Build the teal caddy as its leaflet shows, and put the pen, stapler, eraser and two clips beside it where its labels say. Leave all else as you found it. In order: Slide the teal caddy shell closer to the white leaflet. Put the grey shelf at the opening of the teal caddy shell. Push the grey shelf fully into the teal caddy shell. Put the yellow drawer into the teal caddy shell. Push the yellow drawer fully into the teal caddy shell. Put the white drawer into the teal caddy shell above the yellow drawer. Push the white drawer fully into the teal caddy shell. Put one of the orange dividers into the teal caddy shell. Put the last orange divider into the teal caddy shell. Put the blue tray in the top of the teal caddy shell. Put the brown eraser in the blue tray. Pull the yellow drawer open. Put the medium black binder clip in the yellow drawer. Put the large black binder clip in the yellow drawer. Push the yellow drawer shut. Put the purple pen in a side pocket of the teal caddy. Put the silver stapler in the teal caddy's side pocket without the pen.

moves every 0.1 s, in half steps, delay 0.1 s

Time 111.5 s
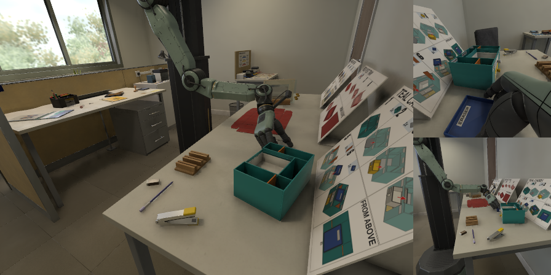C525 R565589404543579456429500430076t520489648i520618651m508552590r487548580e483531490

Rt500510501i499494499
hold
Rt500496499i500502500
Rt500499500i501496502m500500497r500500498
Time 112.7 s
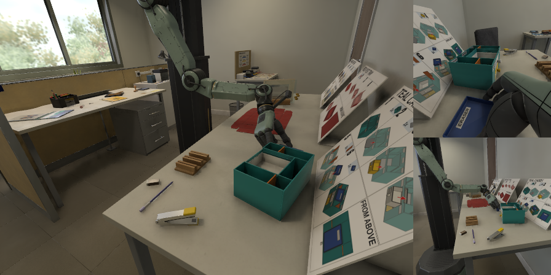C525 R565589404543579456429500430065t520497650i519611650m508552579r487549571e483531490

R500464498i501489501m500501497r500501497
R505448495499498498500
R513438491497494495500
R532438477493484488500m500501499r500502499
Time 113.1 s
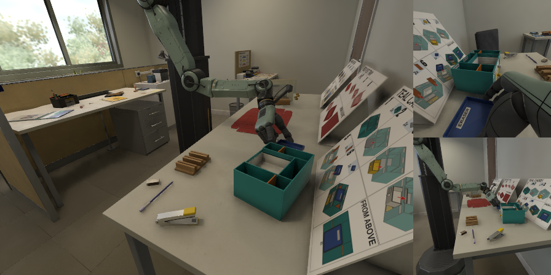C525 R566580403545578456430500429066t519497650i520611651m509553577r487550568e482532490

R551440459486476480500
R556432448482472475500
R549422442480470474500
R526416436479474478500
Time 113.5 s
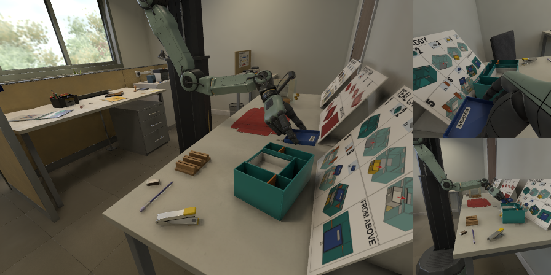C525 R577565394563566459444502417066t519497650i520611651m508554576r487552567e481532487

R500416432480482483500
R469430426484494492500
R440448425490506500500
R420472433500514506500
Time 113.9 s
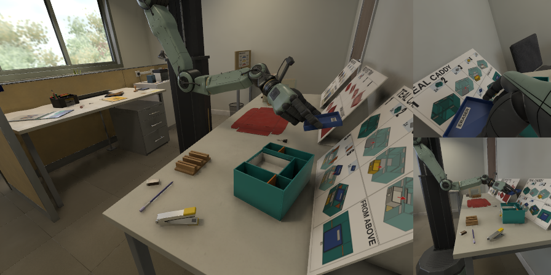C525 R575549379572555458452495412066t519497650i520611651m508554576r487552567e477532482

R407494444507520512500
R399510458514524518500
R396520470520528519500
R403526482522528518500
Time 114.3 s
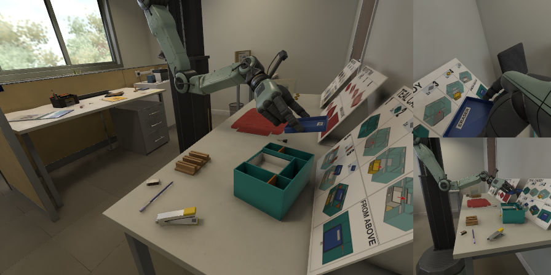C525 R553549367559565452440496420066t519497650i520611651m508554576r487552567e474532479

R413530493523524516500
R435536498522518512500
R455544499517512506500
R478544499512506501500
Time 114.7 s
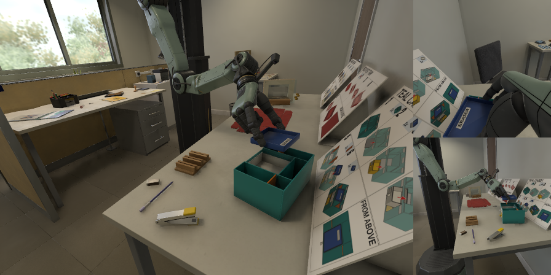C525 R536556366545577456429502430066t519497650i520611651m508554576r487552567e472532477

R492538500507504498500
R498520500503502497500
R500506502
hold
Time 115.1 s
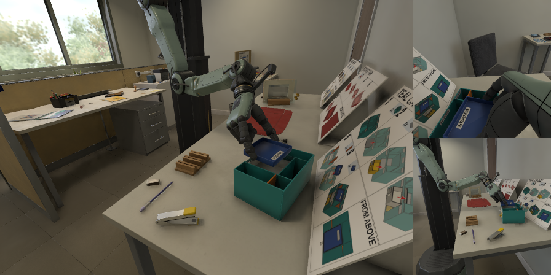C525 R534563366546579458427506432066t519497650i520611651m508554576r487552567e472532477

hold
R504500493498496500500
R507500487497492497500
R504504491
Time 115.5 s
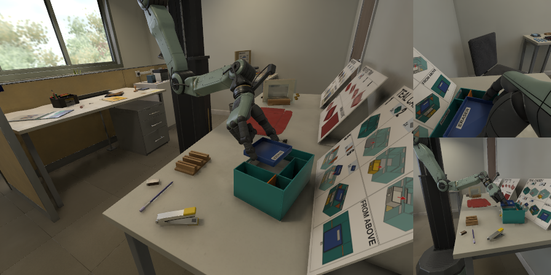C525 R535563365547578459428506430066t519497650i520611651m508554576r487552567e471532476

R500510498
hold
R500502500
hold
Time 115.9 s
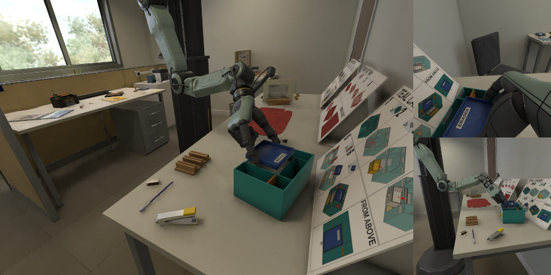C525 R535564364548577459430506429066t519497650i520611651m508554576r487552567e471532476

hold
R500506500500498500500
R500512500
R498512500t501510501i500488501
R499508498
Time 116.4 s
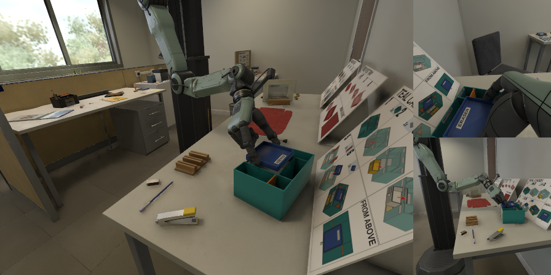C525 R535566364548578459430506429066t519497650i520611651m508554576r487552567e471532476

R499504496
R500502494
R500500494498500501500
R500502498
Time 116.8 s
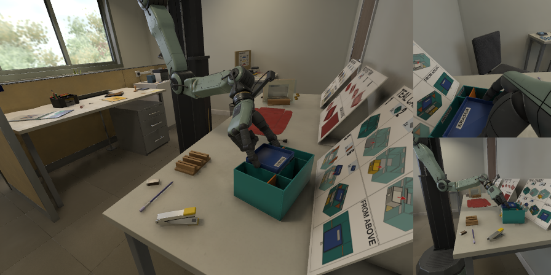C525 R535567363548577459430506429066t520496649i519610651m508554576r487552567e471532476

R500502502498500501500
R500502502497500503500
R502502500497500503500
R502502500497500503500
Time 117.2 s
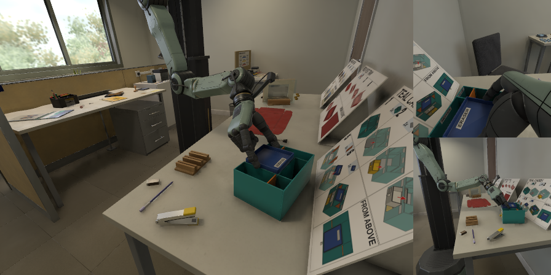C525 R535568363547578457430503428066t520496649i519610651m508554576r487552567e471532476

hold
R501502502498500501500
R501502502498500501500
hold
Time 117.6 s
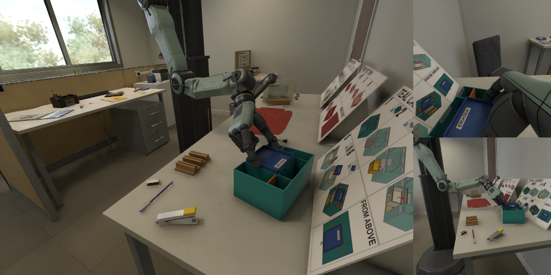C525 R535568363545578456430500428066t520496649i519610651m508554576r487552567e471532477

hold
Rt500506501i501495501
Rt499500500i500499500
Rt500499500i500501500
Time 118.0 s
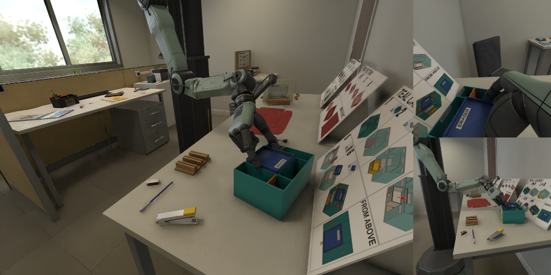C525 R535568363545578456430500428067t520496649i519611651m508554576r487552567e471532477

Rt500499500
Rt501499500i500501500
Ri500501500
Rt500497500i500504500m500500501r500500501
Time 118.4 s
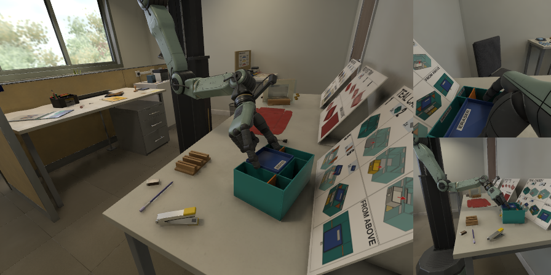C525 R535568363545578456430500428070t520494649i519612650m508554576r487552567e471532477

Ri500507500m500499506r500498505
Rm500498509r500499506
Ri500503500m500498509r500499506
Rm499500507r500499506
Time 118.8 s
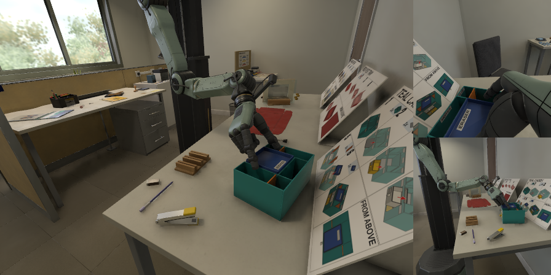C525 R535568363545578456430500428075t520491649i519620650m509552585r487551574e471532477

Rr500498505
Rm500501502r500498504
Rm500500501r500499502
R500490500i500503499m500500501
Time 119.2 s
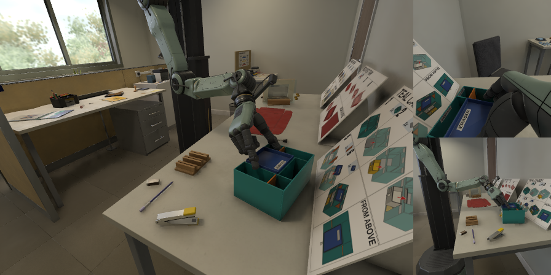C525 R535568363545578456430500428075t520491649i519618650m508553589r487548579e471532477

R500472500
R500458500
R500456500
R500460500
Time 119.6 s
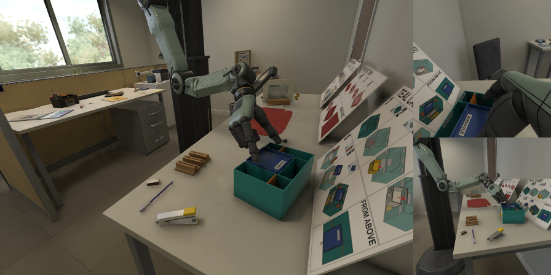C525 R535559363545577456430500428075t520491649i519618651m508553589r487548579e472532476

R500468500
R500480500
hold
R500498500
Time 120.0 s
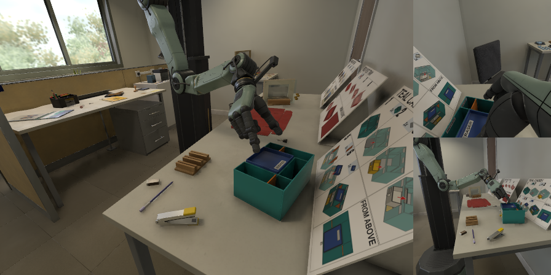C525 R535556363545578456430500428075t520491649i519618651m508553589r487548579e473531476

hold
hold
R477498500503494511500t500503500i500500499
R454496501507488522500t500507500i500497499
R438496501509484529500t500509500i500494499
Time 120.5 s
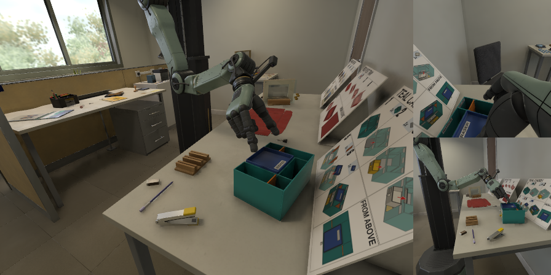C525 R531555363540582460434496425069t520495649i519615651m508553589r487548579e471532476

R428500501510482535500t500510500i500494499
R419506502510480542500t500510500i500493500
R413512503514478545500t500509499i500492500
R407520501515476547500t500509494i500490495
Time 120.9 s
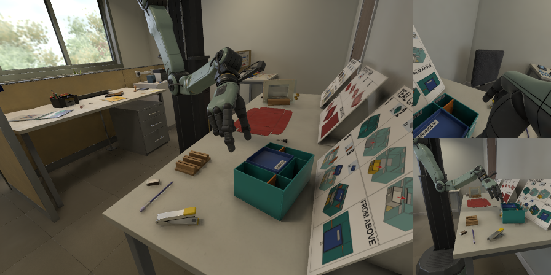C525 R509558364516595474451484414049t520510648i519604650m508553589r487548579e466533476

R404528503515476549500t500510487i500490489
R406530503513476549500t501509485i501491485
R408532504513476547500t502507487i503492486
R408534506515476549500t502507492i502492491
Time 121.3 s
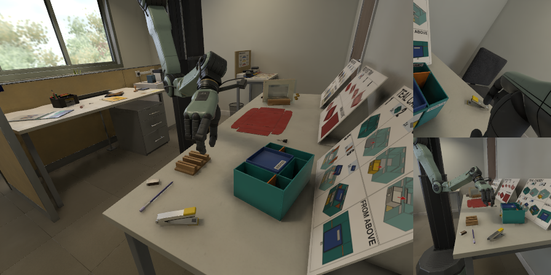C525 R487565366484597484475481405030t522522631i522590632m508553589r487548579e460535478

R408534506515476549500t501508496i502491497
R408538506513478549500t500503498i500497499
R410540506513478547500t500502500i500496500
R414546507512478544500t500499500
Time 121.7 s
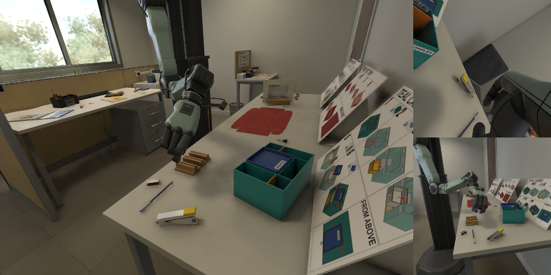C525 R466573367453587489499487401021t522527629i523583630m508553589r487548579e455537481

R420548505511480540500t500502500
R433546506510482535500t500501500i500499500
R445538505507486529500t500503499i500497499m500500499r500500499
R460532504505488522500t500502500i500499500m500500501r500500501
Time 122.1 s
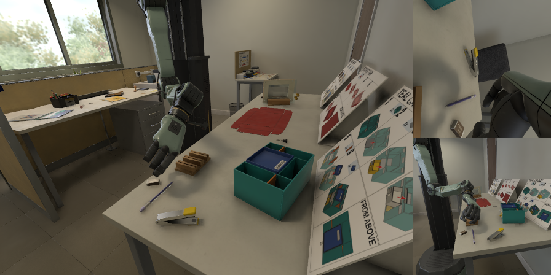C525 R451582368434574488513495401018t522529628i523580630m508553589r487548579e452538485

R470524503504492516500t500501500i500499500m500499500r500500501
R485512502502496509500t500501500i500501500m500500501
Rt500501500i500501500
R500500500
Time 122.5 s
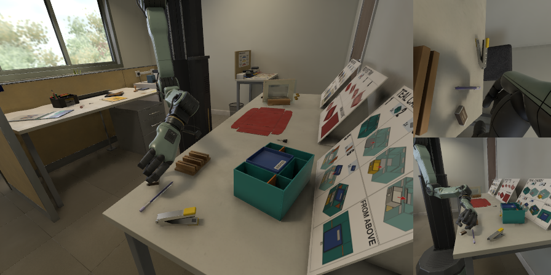C525 R448584368430570486517497401017t522531629i523581630m508552590r487548580e451539487

hold
R500500500500498498500
R499500506500488498500
R495500511500476500500
R494500517500466500500
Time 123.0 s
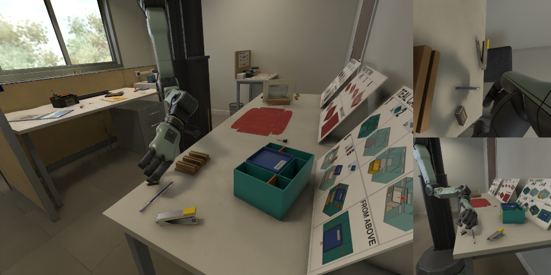C525 R448584369432571482523498403017t522531629i523581630m508553590r487548580e449540491

R493498519500460500500
R491500518500458500500
R490500516500458500500
R490500514498462500500
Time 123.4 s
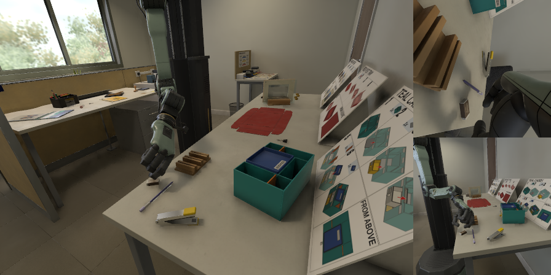C525 R447584372440571463551498414017t522531629i523581630m508553590r487548580e444541503

R492500515499466498500
R493500511500472498500
R494498507500480500500
R497500503500488500500
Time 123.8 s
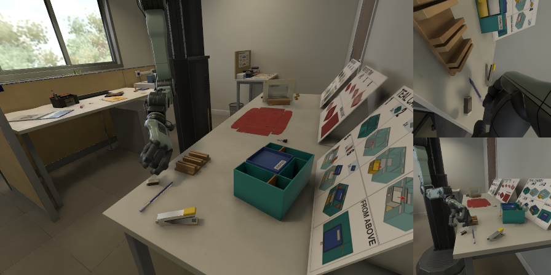C525 R445584374452571449571497429017t522531629i523581630m508553590r487548580e443541508

hold
hold
R502502499502512500500
R505506495502526500500
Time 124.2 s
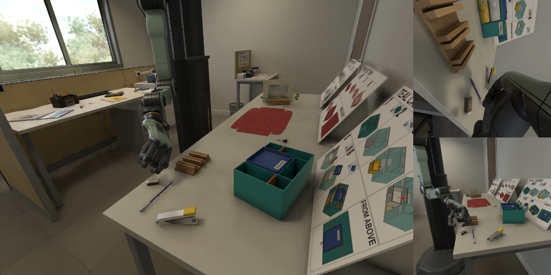C525 R445584374451571450570498428017t522531629i523581630m508553590r487548580e443541508

R508506492500532502500
R509506490500534502500
R507506489500538500500
R507508489500542500500
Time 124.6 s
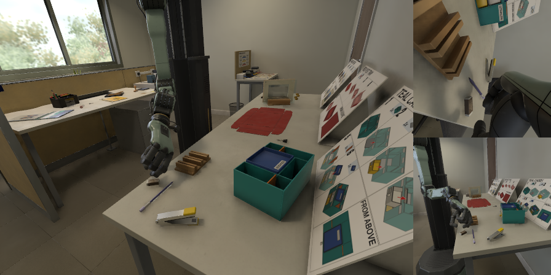C525 R446585373441571462552498415017t522531629i523581630m508553590r487548580e444541502

R507506487500542500500
R507506487500540502500
R507512489500534502500
R506520493500524500500
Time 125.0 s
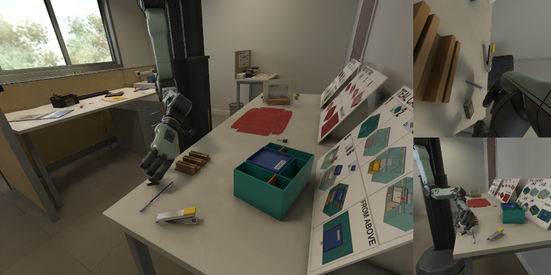C525 R447588371431570484521498402017t522531629i523581630m508553590r487548580e449540491

R503528497500514500500
R502530500
R500522500
hold
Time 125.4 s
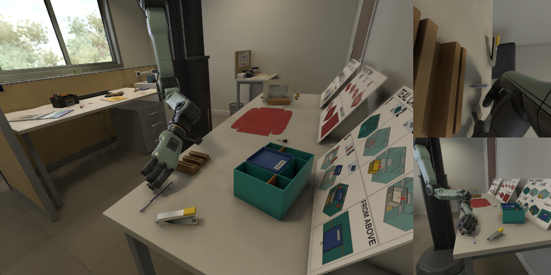C525 R448593371430570488515498401017t522531629i523581630m508553590r487548580e451539487

hold
R500502502
hold
R500502500
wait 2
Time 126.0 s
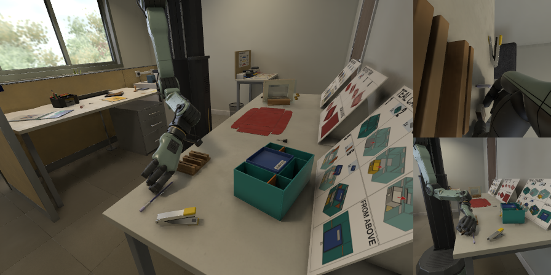C525 R448594371430570488515498401016t522531628i523581630m508553590r487548580e451539488

Rt500503500i500497500
Rt501505500i501495500
hold
Ri501495500
Ri500495500
Rt500501500i500495500
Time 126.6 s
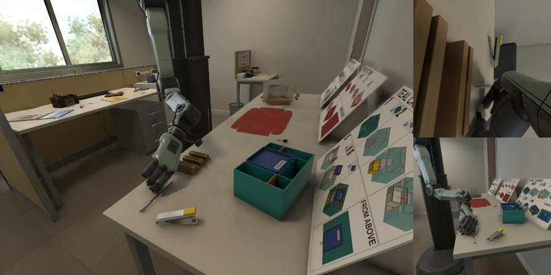C525 R448594371430570488515498401008t522536628i524575630m508553590r487548580e451539488

Rt500502500i500495500
Rt500503500i501495500
Rt500499500i500499500
Rt500502499i500498499m500500498r500500498
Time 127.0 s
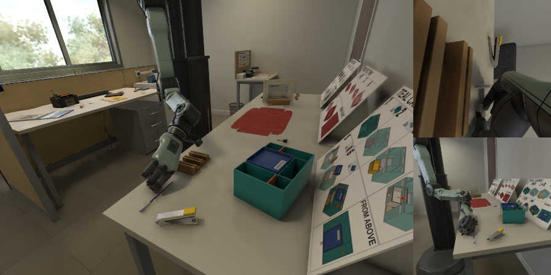C525 R448593371430570488515498401006t522537629i524572631m508553590r487548580e451539488

Rt501504498i501496498m500499496r500500496
Rt501505498i501496498
Rt501506498i501494498m500500496r500500496
Rm500500496r500500497
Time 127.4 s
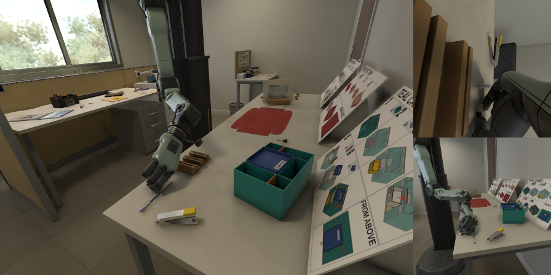C525 R448593371430570488515498401004t523538628i524572630m508552586r487548576e451539488

Rm500500496r500500497
Rm500500496r500501497
Rm500500496r500501497
R500498502
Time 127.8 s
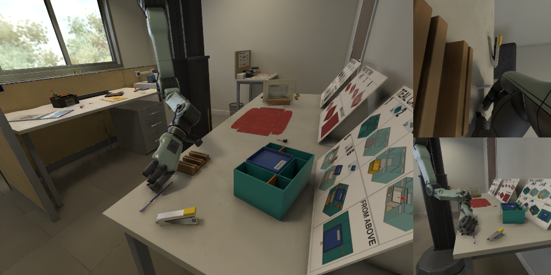C525 R448593371430570488515498401004t523538628i524571630m508552581r487549572e451539488

R500490502m500500497r500501497
R500480500t500504499i501495498m500501497r500501497
R500470500t500503499i501497498r500501498
R500460500t500502499i500498499m500501501r500501500
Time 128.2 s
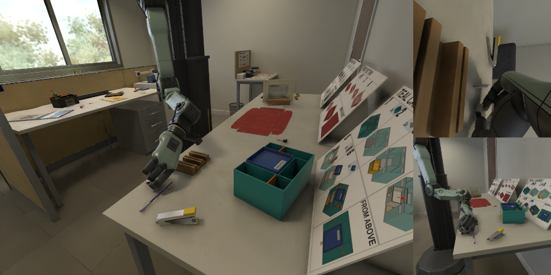C525 R448589371430570488515498401005t522538628i524571631m508553576r487550568e450539488

R502448499m500500503r500500502
R519442497500492500500
R549444496500478500500m500500502r500499502
R573450496500466500500
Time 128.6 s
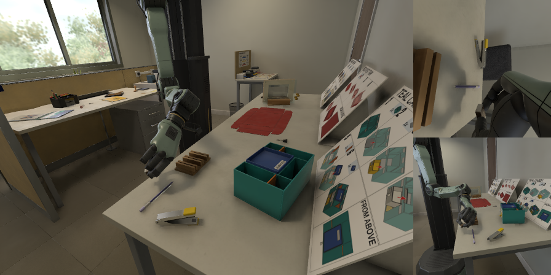C525 R453578370432571482523498403005t522537628i524572631m508553579r487550570e451539489

R593454492500458500500
R603460491500454500500t501503499i501496498
R607464492500450500500t501504499m500500499r500501499
R605468491500448500500t500505499i501495498m500501498r500501498
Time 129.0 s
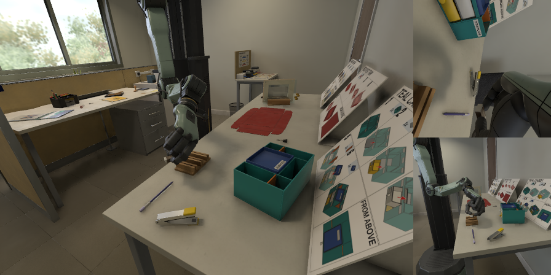C525 R475569368441570460555498416005t523537628i524571630m508553580r487550571e452539490

R606470489500448498500t500505498m500501497r500501498
R608476488500448498500t500506498i501494498r500501498
R610478488500448498500m500500498
R608484488500448498500
